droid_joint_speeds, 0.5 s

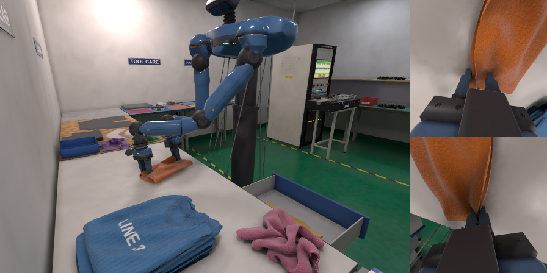R joints -19 -8 112 14 -105 -2, 345 -69 802, -10 22 -97, 39 -89 -24, 9. L joints -28 33 57 -7 -98 -129, 546 -2 799, -7 17 -98, -40 90 18, 35. Torso joints 676. Base. Camera 828 958 1278, -53 -80 -29, -83 56 -1

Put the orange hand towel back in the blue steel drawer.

[0.00, 0.00, 0.00, 0.00, 0.00, 0.00, 0.95, -0.01, 0.02, -0.05, -0.07, -0.05, 0.01, 0.80, 0.000, 0.000, 0.000, 0.000]
